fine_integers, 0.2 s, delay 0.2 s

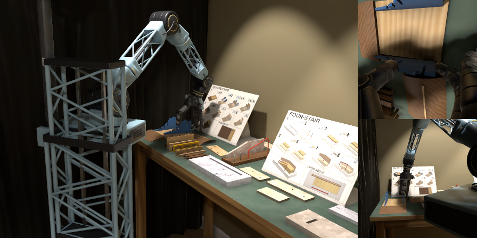R 723 -99 918, -16 31 -94, 76 -57 -32, 76, tips 0 -53 176, 30 102 174, 0 47 178, -30 95 176. Camera -1328 -897 1505, 90 37 -25, 38 -92 1
72328,-9858,91794,-25072,-12098,60,7618,0,-5276,17573,3034,10156,17422,0,4672,17769,-3034,9492,17646

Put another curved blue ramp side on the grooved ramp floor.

72342,-9847,91559,-25060,-12093,71,6105,0,-4211,17494,3034,10741,16970,0,3286,17597,-3034,9481,17654
